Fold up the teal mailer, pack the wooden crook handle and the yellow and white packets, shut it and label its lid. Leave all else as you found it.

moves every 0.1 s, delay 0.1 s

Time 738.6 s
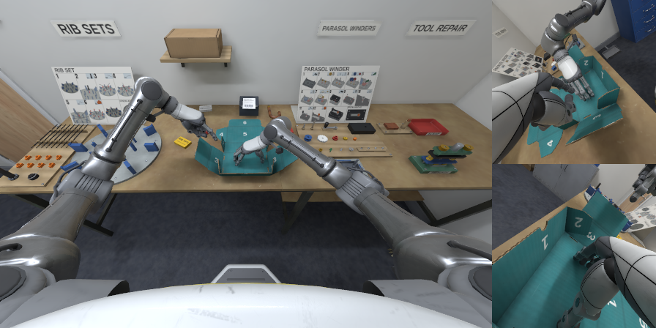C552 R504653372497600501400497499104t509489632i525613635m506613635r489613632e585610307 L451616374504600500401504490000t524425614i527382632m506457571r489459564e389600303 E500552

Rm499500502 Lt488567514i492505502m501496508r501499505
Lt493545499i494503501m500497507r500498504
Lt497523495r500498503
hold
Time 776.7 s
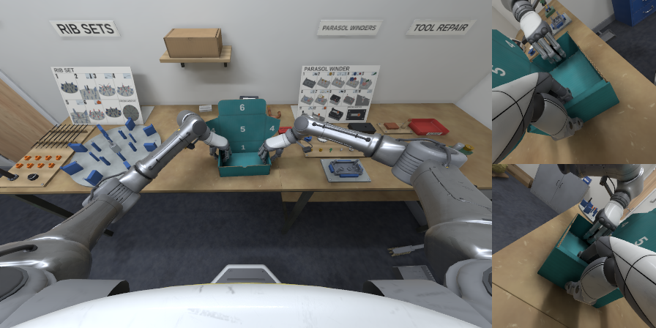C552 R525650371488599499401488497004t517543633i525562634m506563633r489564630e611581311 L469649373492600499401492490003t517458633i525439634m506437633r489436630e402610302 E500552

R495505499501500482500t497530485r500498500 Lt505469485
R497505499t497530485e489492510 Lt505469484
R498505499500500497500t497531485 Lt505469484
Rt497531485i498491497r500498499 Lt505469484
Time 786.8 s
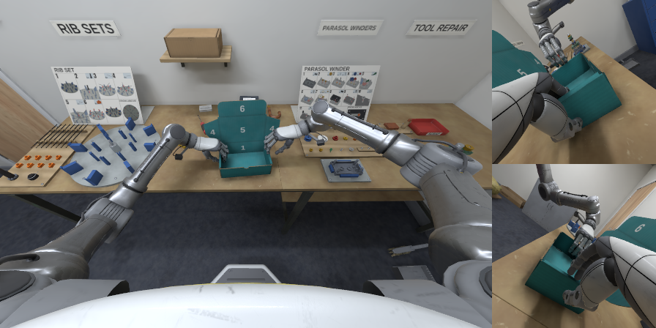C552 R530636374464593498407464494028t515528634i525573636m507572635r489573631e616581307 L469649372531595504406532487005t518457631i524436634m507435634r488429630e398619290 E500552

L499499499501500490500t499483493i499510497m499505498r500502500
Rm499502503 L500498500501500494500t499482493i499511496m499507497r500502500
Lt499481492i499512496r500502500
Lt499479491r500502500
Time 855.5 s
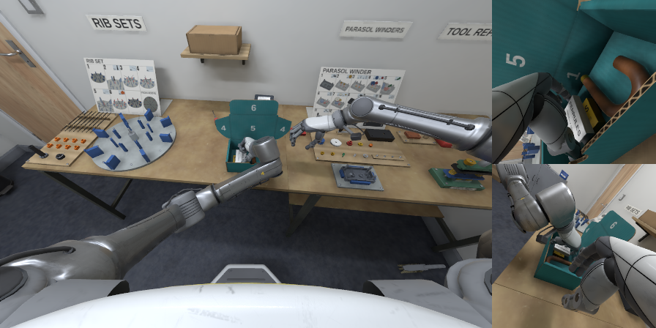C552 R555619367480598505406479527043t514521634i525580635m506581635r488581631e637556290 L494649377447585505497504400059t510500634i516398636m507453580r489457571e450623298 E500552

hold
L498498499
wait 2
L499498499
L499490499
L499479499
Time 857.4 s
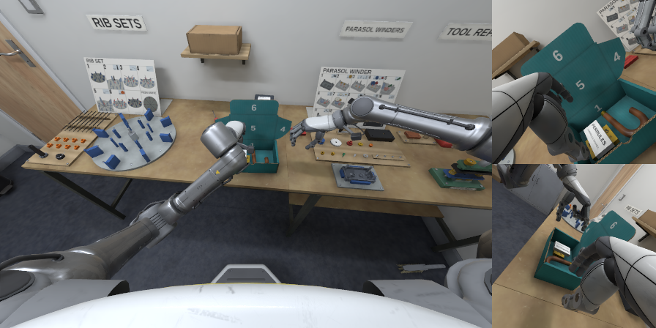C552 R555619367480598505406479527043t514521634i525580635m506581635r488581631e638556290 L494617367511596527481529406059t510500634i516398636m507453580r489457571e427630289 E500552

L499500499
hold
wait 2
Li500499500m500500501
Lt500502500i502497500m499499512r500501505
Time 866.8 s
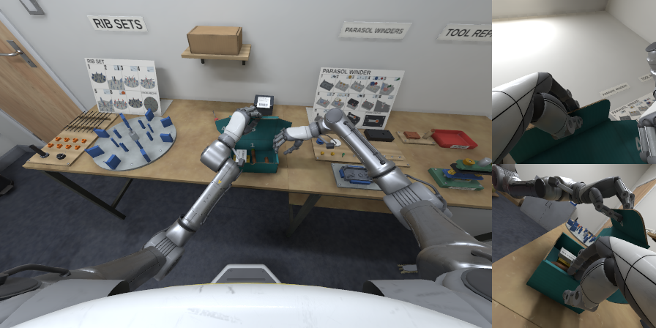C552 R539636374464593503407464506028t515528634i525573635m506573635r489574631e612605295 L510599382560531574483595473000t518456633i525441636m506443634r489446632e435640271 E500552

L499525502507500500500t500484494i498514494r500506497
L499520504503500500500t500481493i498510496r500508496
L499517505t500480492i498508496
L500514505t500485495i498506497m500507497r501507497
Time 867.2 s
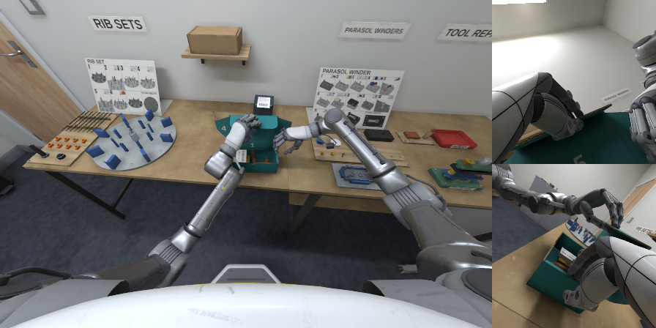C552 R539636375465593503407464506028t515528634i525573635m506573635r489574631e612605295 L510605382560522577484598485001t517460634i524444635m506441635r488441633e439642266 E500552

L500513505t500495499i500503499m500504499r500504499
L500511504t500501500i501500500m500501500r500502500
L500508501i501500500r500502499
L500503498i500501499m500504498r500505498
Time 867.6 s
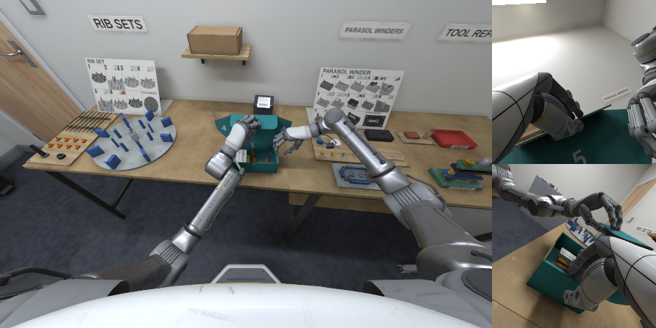C552 R539636374464593503407464506028t515528634i525573635m506573635r489574631e612605295 L510607382559522577484597485006t516462635i525443635m506438636r488437635e440642266 E500552

Rm500500501 L500497491m500504498r500505498
R500503499 L499493483t500499499i500499500m500502498r500504498
R500492499 L496490478t500503499i500494500m500497498r501499499
R500479499498502499500 L490488477497500499500t500502500m500498499r501500498
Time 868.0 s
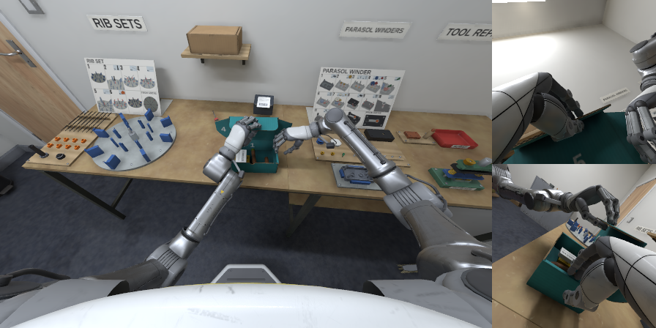C552 R539636374465594503407465506029t515528634i525573635m507573636r489574631e612604294 L509605376559524577484597483004t517462634i525442635m506440635r488440633e438643262 E500552

R504471500494509502500 L478487481492500497500t499505500i500492500m500495500r501495499
R510472501490516506500m500500499 L464488487486500495500i499493500m500496501r500493499
R514477503487521509500 L453490496479500493500t499506500i499492500m500493501r500491500
R515482504485523510500 L446493502474500492500t500503501i500498501m500496501r500495500
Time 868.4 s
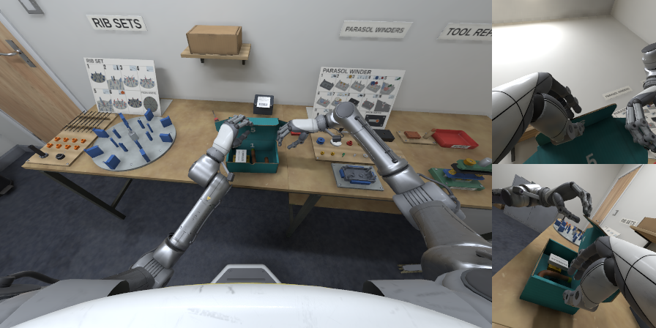C552 R542625374460591499412461526028t515528634i525573635m507573636r489574631e616602292 L498600369561533572489594467018t516467634i525432635m506434635r489433632e429644257 E500552

R515484504484524510500 L443494506472500491500t499503500i500498500m500496500r500496500
R515483504485524510500 L444495508472500491500i500499500m500498500r500498499
R515483503485523511500 L450499511472499492500t500501500
R516483503485523511500 L456503516472499492500
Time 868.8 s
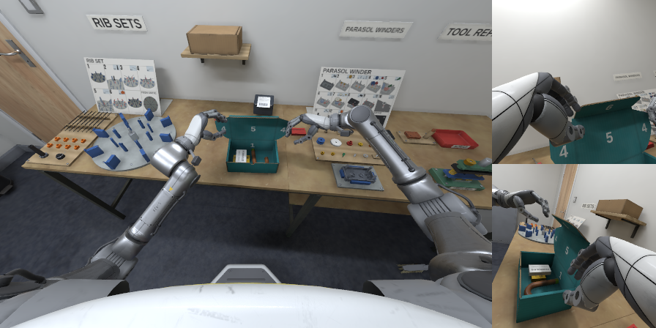C552 R549617376445583495434460564028t515528634i525573635m507573635r489574631e623602285 L475599372567551554500573431025t515470634i525428635m506429635r489427631e403636261 E500552

R516483503485524510500 L461508521472499492500
R515483503484524510500 L466510525472499492500t500501500m500499500
R514484503484523510500 L472506530471499491500
R514484505485523510500 L481501533472500492500
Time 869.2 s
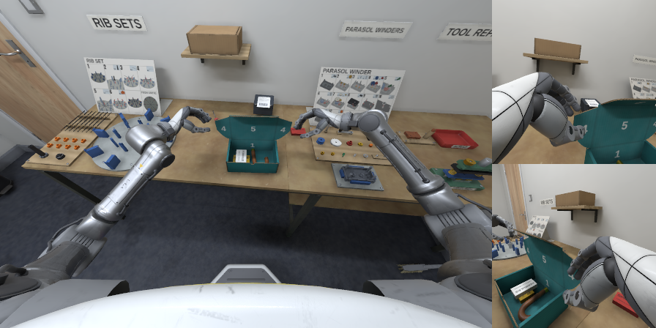C552 R555609378431573499468471590028t515528634i525573635m507573635r489574631e629601277 L459603381574560530508537407027t515471634i525428635m506428635r489427631e385622271 E500552

R511486512485524511500 L494498533475500493500
R507488519485524511500 L505499530479499494500
R500493523486521509500 L514505519488499497500
R493499523488518507500 L518510507
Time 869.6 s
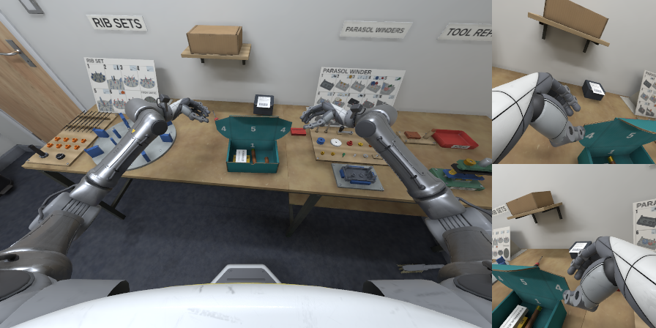C552 R559603385422562509504491599028t515528634i525573635m507573635r489574631e629602275 L458604394581558509510501400027t515472634i525428635m506427635r489427631e381607288 E500552

R485506515493511505500 L512507500
R480510506 L504502498
R486507501 L500499498500500500500
R495502500
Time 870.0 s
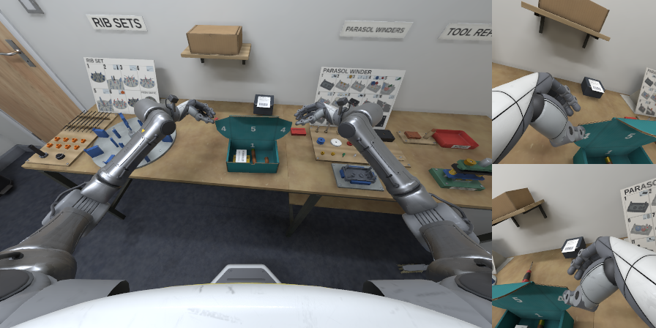C552 R553606391420558514517500598028t515528634i525573635m507573635r489574631e621608280 L462606395581559508510500400027t515472634i525428635m506427635r489427631e385608290 E500552

hold
R500500499
hold
hold
R490506498t500502500i500498500m500498500r500498500 L509507497t500499500i500499500r500502500
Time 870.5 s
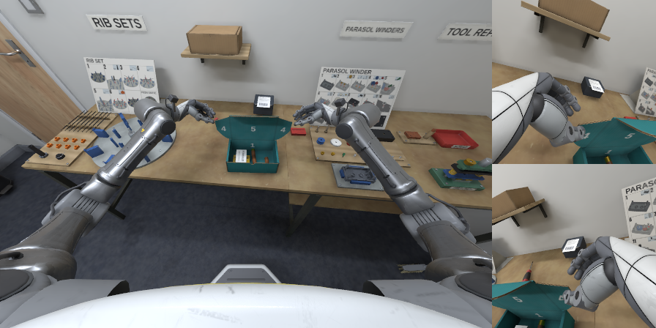C552 R553607391420558514517500598028t515528634i525573635m507573635r489574631e620608281 L462606395581559508510500400027t515472634i525428635m506427635r489427631e385608291 E500552

R480513498t500502500i500499500m500499500r500495500 L518513495t500495499i500502500m500501500r500505500
R479514499t500507498i499497499m500498499r500495500 L520514497t500499500i500501500r500500501
R483511501t500501500i500499500m500498500r500498500 L517511499t501497500i500504500m500505500r500502500
R489507500t500502501i500497501m500496501r500497500 L511506500t500497500i500504500r500505500
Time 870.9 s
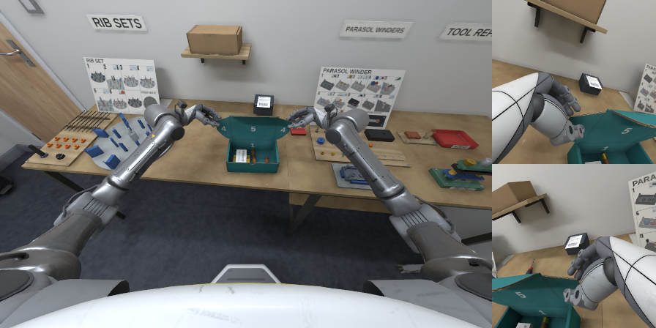C552 R546612391420559514517500598022t516533633i524571635m507571635r489569631e616612281 L469612394581559508510500400024t515469634i525429635m506428635r489429632e390612290 E500552

R496502500m500496501r500495500 L505502499500499500500i500504500m500505500
R498500499t500502501i500496500m500495500r500495500 L501500499t500497500i500504500m500505500r500505500
R499499499t501504500i500494500m500494500r500495500 Lt500497500i500504500m500505500r500505500
Rt501505500i500494500m500494500r500495500 Li500504500m500505500r500505500
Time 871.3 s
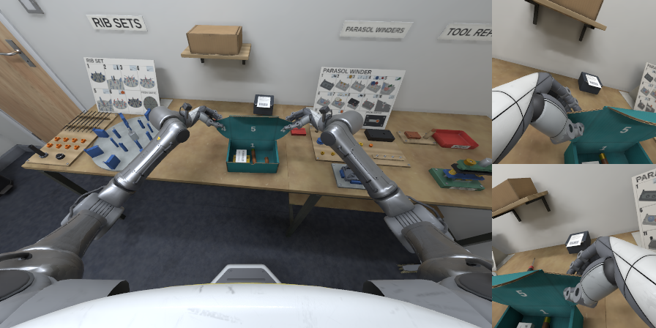C552 R544613392420559514517500598017t516533634i525567636m507566636r489564631e613614282 L471613394580559509511500401014t516465634i525434635m506435635r489435631e392614291 E500552

Rt501505500i500495500m500494500r500495500 Lt500497500i500504500m500505500r500505500
Rt501504500i500494500m500494500r500494500 Lt500497500i500504500m500505500r500505500
Rt501505500i500494500m500494500r500495500 Lt500497500i500504500m500505500r500505500
Rt501505500i500494500r500500499 Lt501497501i500505500m500505500r500501500
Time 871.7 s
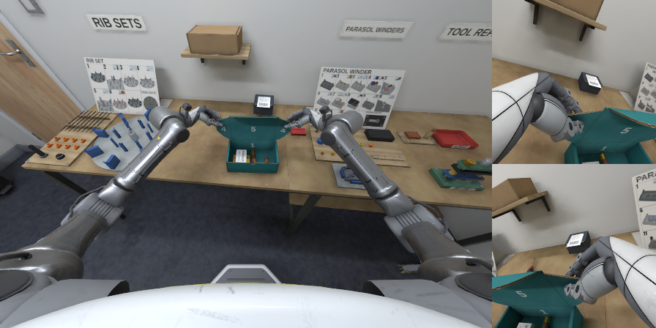C552 R544613392420559514517500598004t517539635i525560636m507558636r489559632e613614282 L471613394580559509511500401005t516462634i525439635m506442636r489441632e392614291 E500552

Rt500505498i499497498m500499498r500498499 Lt500501500i500505500
Rt501511496i499496497m500497497r500497499 Lt500497499i500501499m500501499r500502499
Rt502517493i499494496m499495496r500497499 Lt501491497i499503498m500503498
Rt501516494r500496499 Lt502484495i499505497m500504497r500503499
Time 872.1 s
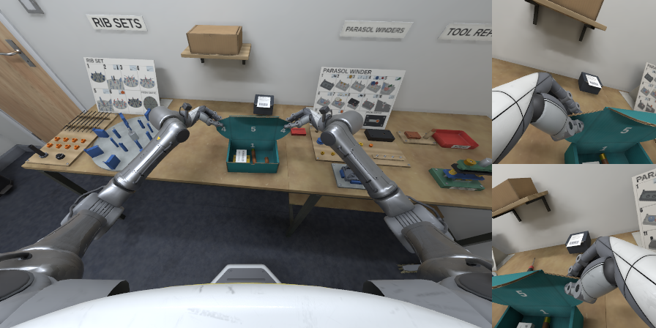C552 R544613392420559514517500598000t517541634i524556634m507557635r489558632e613614282 L471613394580559509511500401001t517461634i525444635m506444636r489442631e392614291 E500552

R500498498500501500500t501515495m499494498 L500499498t501484494i499506497m500505497
R499499496500504500500t501515495r500497499 L500499496500496500500t501485495i499507498m500506497r500503499
R498499493500508500500t501515495r500497499 L501499492500492500500t501486495
R496499488500513500500t501515495 L503499488500487500500t501486495
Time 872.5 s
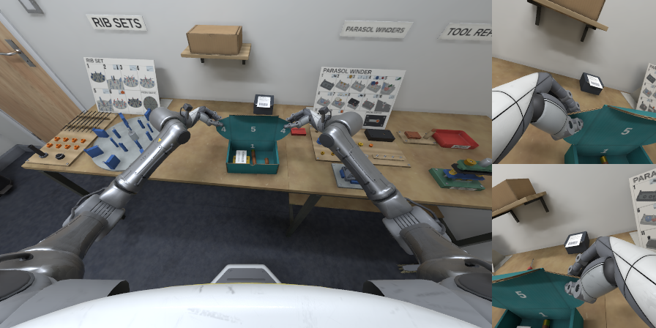C552 R544613391421559517521500598000t517541634i525556634m506556635r488557632e613615281 L471613393580559512515500401000t517459634i525445634m507444635r489443631e393615290 E500552

R493499485500517500500t501515494 L506500485500483500500t501486495
R489499483500522500500t501515494r500496498 L510500482500478500500t501486495
R484500483500526500500t500515495 L515500482500474499500t501486495i498506497
R480500486500527501500t500514495i498493497 L519500484500474499500t501486495i498507496e557528488
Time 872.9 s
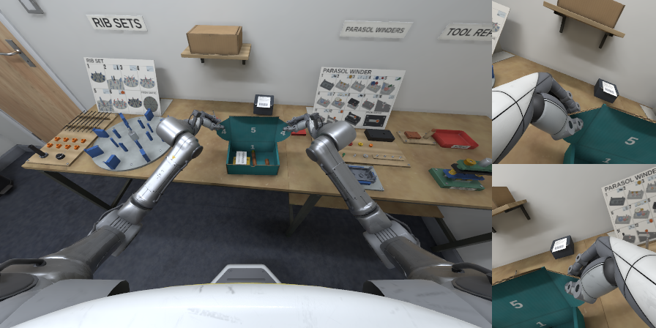C552 R542613386430559539548500588000t517542634i525557634m506556635r488556631e602626275 L472613388573559534542500409000t517458633i525444635m507444635r489444631e403626283 E500552

R478500489500526501500t500514495i498491497r501500500 L521500487500475500500t501487495i498509496e555519494
R477500492500524500500t500514495i498492497m500496498 L522501490500476500500t500487495e544509502
R477501493500522500500t500514495e455507506 L523501492500477500500t500486496i499509497m499504499e531500510
R476503493500519500500t501515494i499490496e471500509 L522503493500480500500t501486495e522496513
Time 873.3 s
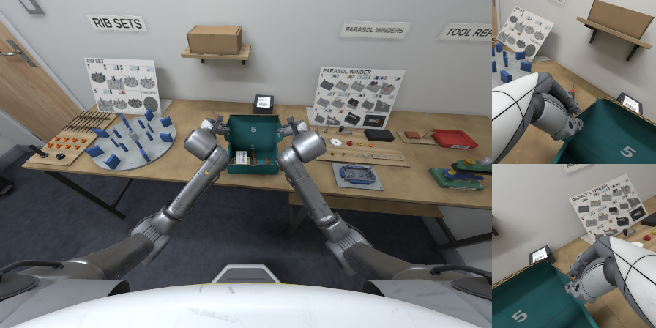C552 R536613383450559563578500562000t517542634i524560635m506557635r489554630e577637273 L478613385555559559573500432000t517459634i524442635m507444635r489445630e424635280 E500552

R478505492500515501500t501515494e483498509 L521505492500485499500t501485494m500505498e518496510
R483510488500507501500t501514495e500500501 L517510487501493499500t501485495e509502499
R488514483501500501500t501513495e515502492 L512515482501500498500t501486495e499508486
R492519482502497502500t501513495i497483495e517505482 L508519481501503498500t501487495
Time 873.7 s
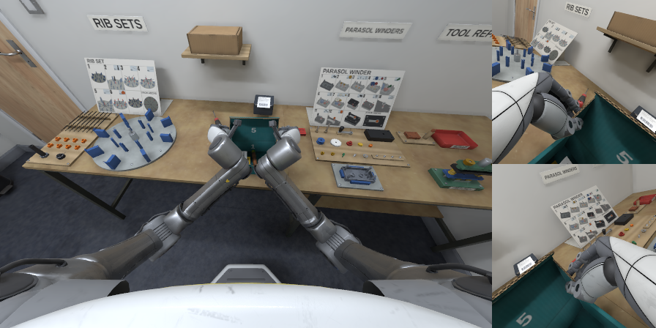C552 R532615378465557574590499544004t518544633i527566637m506561637r489554630e570638275 L482614380541557571586501449003t517457633i525436637m508439637r489445630e432634282 E500552

R495521484502496503500t501513495e512508476 L505521484502504498500t501487495
R497521487502496503500t501513495e510508475 L503522487502504497500t501487495
R498520490502497503500t501513495e510506477 L501521490502503497500t501487495
R500518492502497503500t501514495 L500519492502502497500t501487495
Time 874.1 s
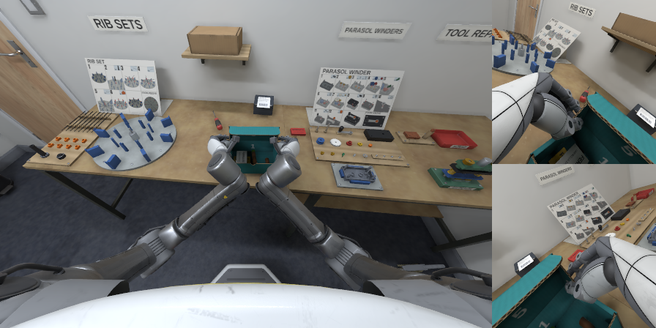C552 R532621372462552577589499545004t517543633i527566637m506560637r489554630e575641266 L482621374543552574586501449003t517457633i526436637m508439637r489445630e428639273 E500552

R501516493503497502500t501514495m500492496 L499517494502502497500t501486495i497514495
R501513495503498502500t501515494i497485495 L499514495503502497500t501485495i498513495
R500510496503498503500t501515494i497486495 L499512496503502498500t501485495i498512496
R499506498t501516494i497487496 L500508498t501485494i498511496
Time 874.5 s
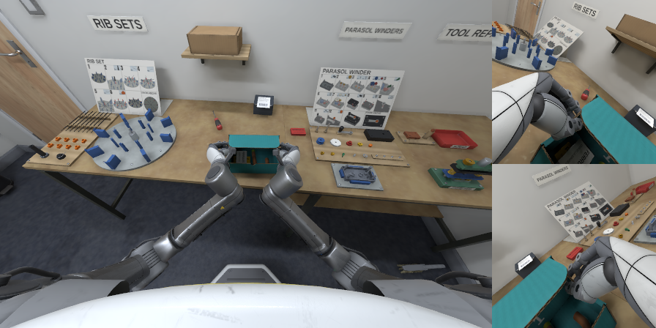C552 R533627369460546579589499546002t517543633i526563637m506559637r489554630e578642257 L480626371546546576586501448002t517458633i526439636m508441637r489445630e424641265 E500552

Rt501516494i497488496 Lt501485494
R498502500t501516494 L501503500499502499500t501485494
Rt501516494 Lt501485495
Rt501516494 Lt501485495
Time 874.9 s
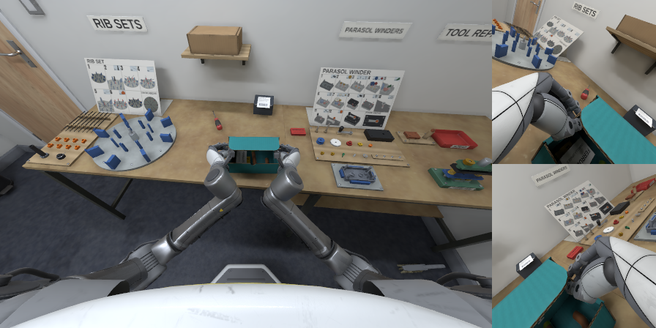C552 R533628368459545579589500546002t517543633i526563637m506560637r489554630e579643255 L480627370547545576585500448002t517459633i525439636m508441637r489445630e423642263 E500552

R498501500t501512496i498491497m500495498 L501502500499501500500t501486495i498509497m499507497
Rt500504499i499497499m500498499 Lt501488496i499507497m499506497
Rt500499500i500501500m500501500 Lt501490497i499507498
Rr500501500 Lt501491497i499506498m499505498
Rt500499500m500501500r500502500 Lt500492497
Ri500500499m500501500r500502500 Lt500492498i499506498r500499500
Rt500499500m500501500 Lt500493498i499505498
